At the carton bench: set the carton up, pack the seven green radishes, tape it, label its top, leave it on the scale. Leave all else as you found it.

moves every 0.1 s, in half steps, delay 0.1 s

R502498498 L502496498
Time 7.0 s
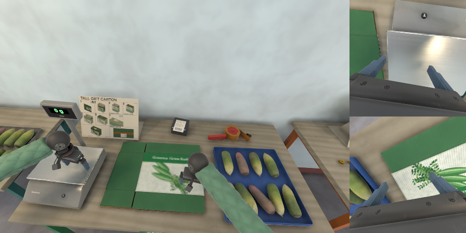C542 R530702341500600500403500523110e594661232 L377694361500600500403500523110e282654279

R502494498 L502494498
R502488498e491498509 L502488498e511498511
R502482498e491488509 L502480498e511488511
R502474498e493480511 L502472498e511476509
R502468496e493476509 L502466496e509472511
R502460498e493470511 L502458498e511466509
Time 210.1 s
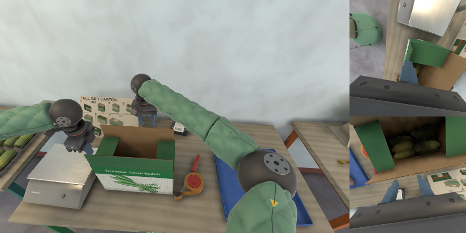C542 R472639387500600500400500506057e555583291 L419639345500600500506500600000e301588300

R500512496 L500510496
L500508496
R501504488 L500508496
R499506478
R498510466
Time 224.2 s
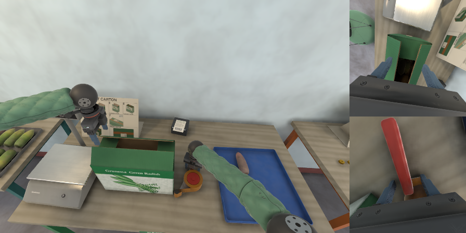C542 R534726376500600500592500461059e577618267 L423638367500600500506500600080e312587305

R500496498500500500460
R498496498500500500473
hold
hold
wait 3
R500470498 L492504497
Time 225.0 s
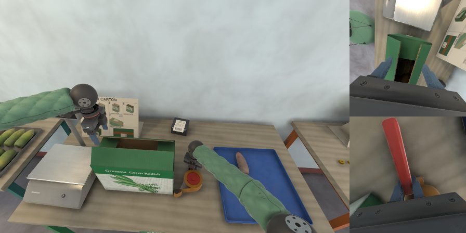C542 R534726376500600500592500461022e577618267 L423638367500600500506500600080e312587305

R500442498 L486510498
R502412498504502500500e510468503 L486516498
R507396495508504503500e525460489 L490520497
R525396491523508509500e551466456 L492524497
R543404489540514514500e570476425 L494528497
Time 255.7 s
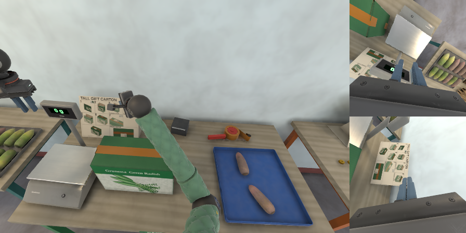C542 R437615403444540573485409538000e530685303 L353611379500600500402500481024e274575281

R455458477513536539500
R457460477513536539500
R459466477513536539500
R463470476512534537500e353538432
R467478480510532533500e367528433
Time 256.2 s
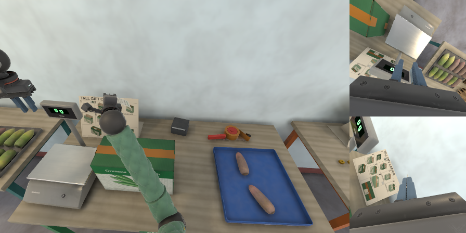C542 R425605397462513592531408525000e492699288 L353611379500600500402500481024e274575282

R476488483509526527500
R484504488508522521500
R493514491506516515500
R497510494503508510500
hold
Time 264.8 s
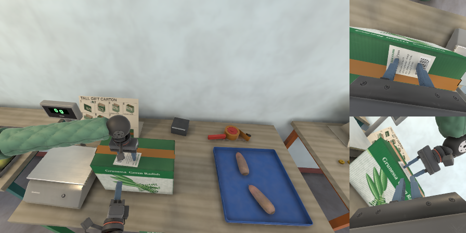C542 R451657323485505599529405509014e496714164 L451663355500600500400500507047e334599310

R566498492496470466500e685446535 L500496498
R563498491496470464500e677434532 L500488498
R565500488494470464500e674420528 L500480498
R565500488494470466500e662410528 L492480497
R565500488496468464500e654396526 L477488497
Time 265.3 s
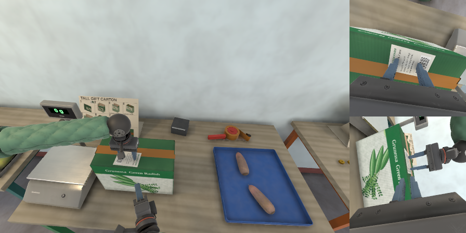C542 R472658320459520589490402517014e553694170 L452661355500600500400500507047e333598310

R567500488496466462500e648386523 L468494500
R569502488496466462500e637376522 L472500499
R571502488496466462500e625370522 L486510500
R575502489495466460500e607370522 L496516498
R578504497501462460500e585386520 L498514498
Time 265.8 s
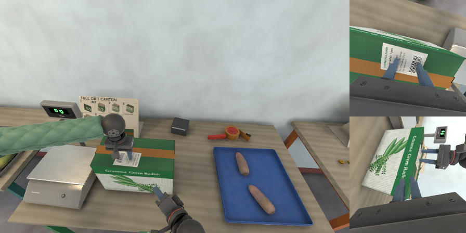C542 R492659318445541572451414511014e588661173 L447663355500600500400500507047e329599309

R573508506510458463500e561408521
R568510516516456466500e545424527 L496498496
R554510530525456473500e520462532 L496490496
R539512538530458480500e492512535 L496480498
R529514545535458486500e466556540 L502466498
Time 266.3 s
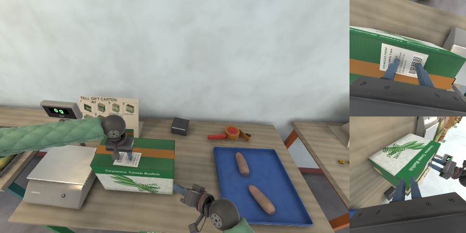C542 R508662323434548557431431478014e599644177 L447662355500600500400500507047e329599308

R520514552539458491500e443588549 L512448497
R511516557542458497500 L514436496502504498500
R507518564546456501500 L486438502511514487500
R506520570551454502500 L450444506521526475500
R504522572555452502500 L419462509527534469500
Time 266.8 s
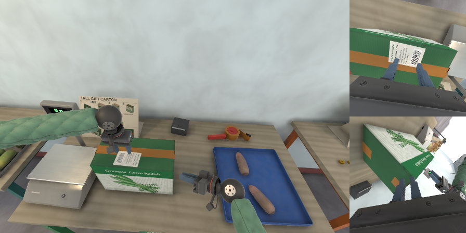C542 R514669341413529539451456425014e580669195 L444647356509599508402508518047e319593307

R504520570555452502500 L404482509528536467500e369528447
R508520566549456502500 L399492512530538464500e361540431
R510518555542462501500 L402494509530538464500e368542423
R511518543536468500500 L404494507530538464500
R508512531526476499500 L406490505530538464500
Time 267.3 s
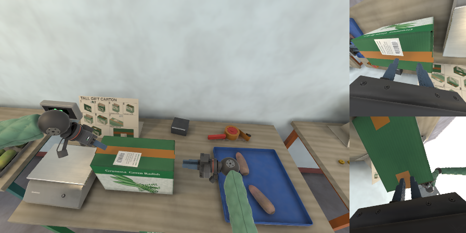C542 R516675358402515512487493401014e562674224 L419645359546585524421527555047e281602287

R504504518514488498500 L410494506530538464500
R498500504506496499500 L416504508530538464500
L435518510530536466500
L455528511527534469500
L474546515526534467500
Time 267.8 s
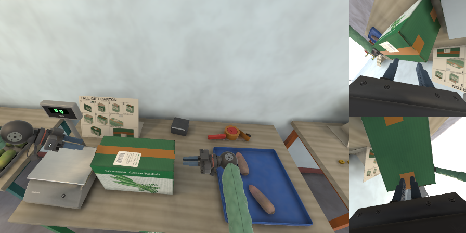C542 R516675360401515507493500400014e559673230 L399647362578559522455527585047e262616265

L492558517526534467500
L502568516529534469500
L508570515529534469500e568620494
L508570513527532469500
L509560509523528473500
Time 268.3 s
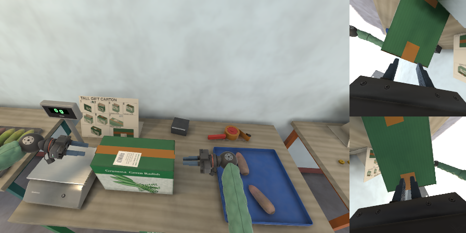C542 R516676361401515507493500400014e559673230 L398665367596529505491513599047e273646260

L507552507520524478500
L505540506516520482500
L502528504513514488500
hold
L500498498
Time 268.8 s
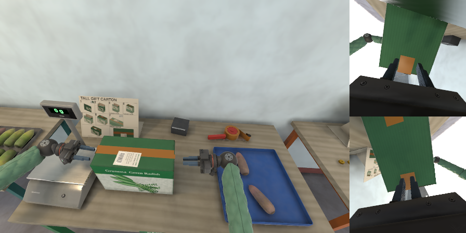C542 R517676360401515507493500400014e559673230 L399676369599515493507500600047e285658261

L498496496500500500500
hold
R500496498
hold
L500496500
L500496500
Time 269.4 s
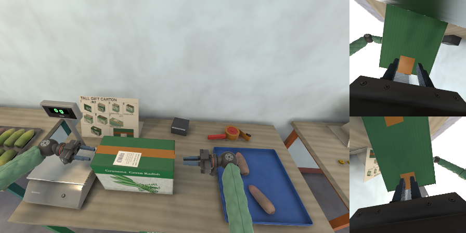C542 R517676360401515507493500400014e560673230 L399676369599515493507500600047e286659261

hold
hold
R492496501500500500540 L504496500500500500540
R484496504500500500540 L510496499500500500540e518498516
R476496503500500500540 L518498498500500500537e520500516
R474496501500500500540 L524498497e522504516
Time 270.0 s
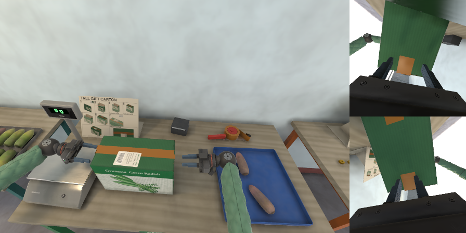C542 R515676361401514507493500400044e559673230 L401675369599515493507500600086e286658262

R472496499500500500536 L528498495e526508515
R472496499 L528496497e526506515
R472496499 L526496495e526506515
R474496499 L524496495e526506513
R478496499 L518498496e523506511
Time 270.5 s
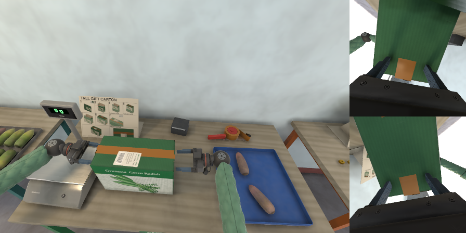C542 R507676362401514507493500400090e556675231 L409675369599515493507500600091e290659264

R482498500 L518498496e524506513
R478498501 L521498493e526504515
R476498501 L523498493
R476498501 L523498491
R476498501
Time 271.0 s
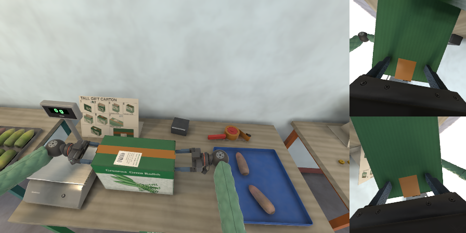C542 R507676362401514505495500400090e556675232 L409675370599515495505500600091e290659263

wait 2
R474474501 L525474491
R474444501 L525446491
R474408501e506484517 L527406489e508470531
R472386499 L524382485e504462536
R464376498 L517370486e504460536
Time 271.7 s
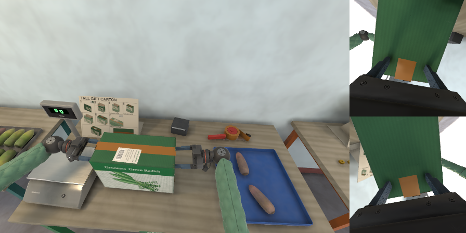C542 R507667362401515505495499400090e558673232 L410667370599516495505501600091e287656265

R448378502 L501374490e502458534
R416404506 L469400495e494464521
R382430508 L437428499e487474508
R362464508500506500500 L415460500e483486496
R354480507500506502500 L407478499e483490492
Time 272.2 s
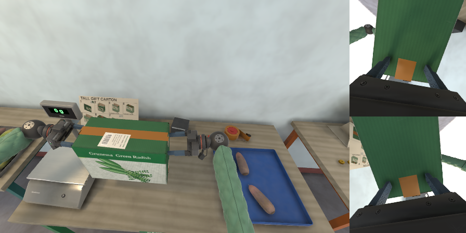C542 R495642362401515505495500400091e559668238 L398642371599516495505501600091e277644265

R352488507 L407488499e485492492
R356490507500506502500 L411490498504506498500e489492495
R354490507 L409490498e492490497
R356492507 L411490496e494490499
R358492504 L411490498502506498500e498492504
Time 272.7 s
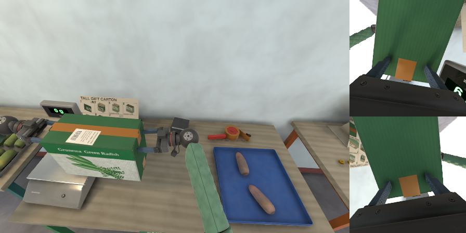C542 R463640364401516506494501400091e547673244 L366640374599516494506501600091e266639258

R356490507 L409490498e501492508
R356490507498506504500 L409488500e503490512
R358490506 L413488500e506488515
R360492504498506502500 L413490500e508488521
R364490506 L419490499e513490525
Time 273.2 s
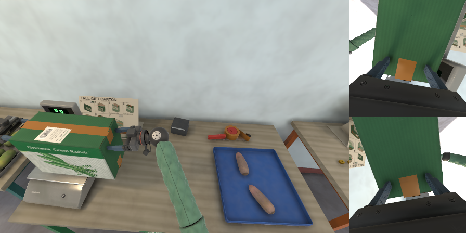C542 R430640366401516507493500400091e531676253 L333640376599515493507501600092e259633253

R376490504498506502500 L429492498502506498500e519494528
R388496503 L441496497e522496532
R414514502 L467514496504506500500
R436530501 L489528493
R460532501498506504500 L513534492
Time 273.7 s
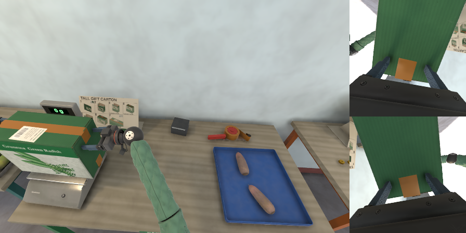C542 R404644368402516507493501400091e516678258 L307643378599516493507501600092e258630254

R470526499 L523526491
R476510501 L531510492
hold
hold
R486496500 L521496492
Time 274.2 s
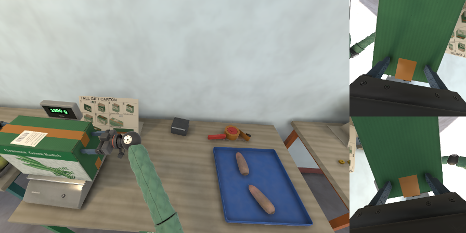C542 R402649368401515507493501400091e514680257 L305649378599515493507501600092e259632254

R494496499 L513496492
R502496498 L503496494
R512496499 L495496494
R524496497 L483494496
R532492494 L471490495
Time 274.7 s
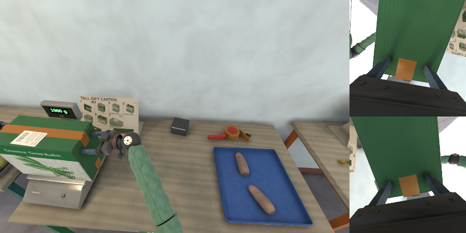C542 R403649368401514509491500400090e514681256 L305649378599515492509500600090e260632255

R535472476498502498500 L463470480498500502500e497482508
R539446453496506496500 L457446461496496504500
R533428434486516487500 L459426440489484513500e446480438
R521424423475526479500 L467422427481474524500
R512430426471532475500e553464510 L477430426475468531500
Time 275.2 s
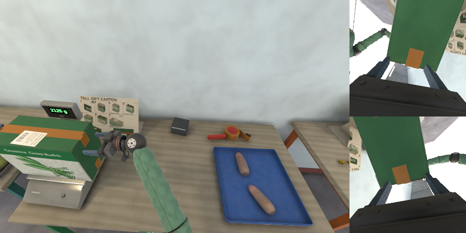C542 R411640359403520514484495401090e527679252 L295640371598520495504505600090e251627245

R504442433467536474500e527466521 L486440433472464533500
R499450440465536472500e512460537 L491450441472464533500
R500452444465534472500 L492450445472464533500
R502456449469532475500 L492454447475468529500
R504462451473528479500 L492460451479472525500
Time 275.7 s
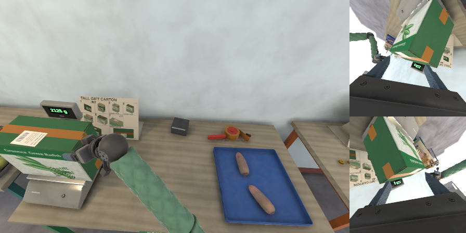C542 R412623340422553534447474419090e538665260 L290623352583553518464526590090e229600214

R503466457478522484500 L495466458482478522500
R502472466482516488500 L496470466488484518500
R502484480491508491500 L498482480493490509500
R501490492498504496500
hold
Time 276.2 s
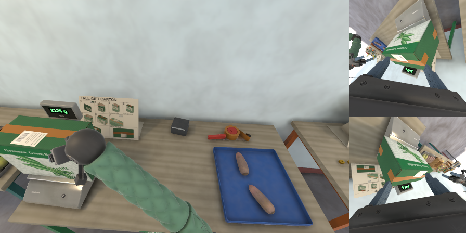C542 R413617331436567537432471433090e536659267 L289617344570567523446530579090e227592207

hold
hold
hold
R504496496 L503494494
R504496496 L505492493
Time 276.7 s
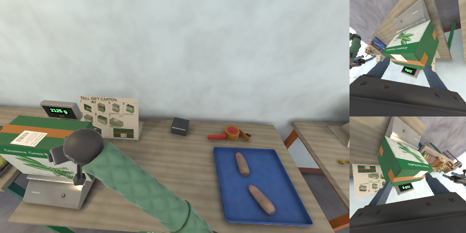C542 R412617331436567537431471433090e536659267 L289617344571567523446530579090e226591206

hold
hold
L504496498
hold
hold
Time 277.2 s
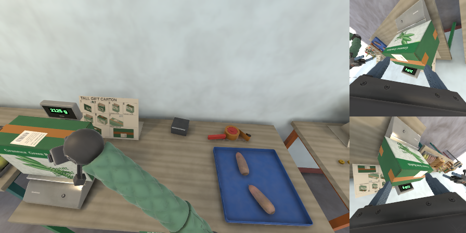C542 R413617331435567537431470433090e536659267 L289616343571567523446530579090e226591206

L502496496
hold
hold
hold
hold
hold
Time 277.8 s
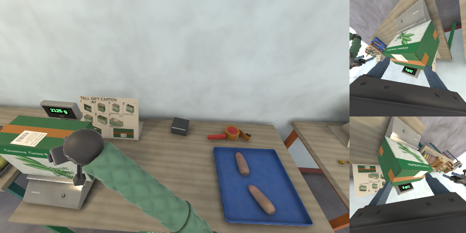C542 R413617331435567537431471433090e536659267 L289616343571567523446530579090e226591206

hold
hold
hold
hold
hold
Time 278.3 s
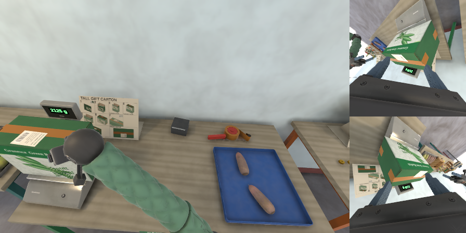C542 R413617331435567537431471433090e536659267 L289616343571567523446530579090e226591206

done
